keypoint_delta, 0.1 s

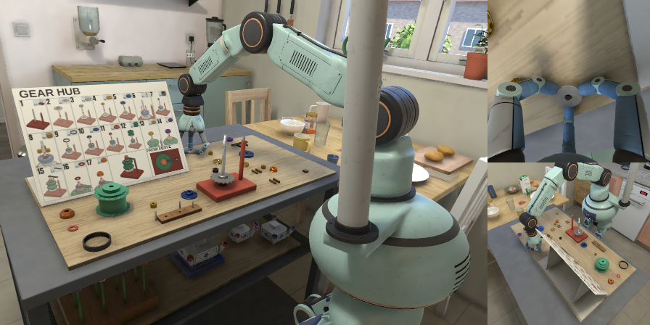R -160 456 1142, -1 100 1, -94 -1 35, 33, tips 0 -25 131, 21 12 131, -21 12 131. Base. Camera 466, 3 39 92, 100 -8 0

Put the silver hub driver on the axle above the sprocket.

R500494500486500505514500495t500512494i484491490m515491490 B500500500
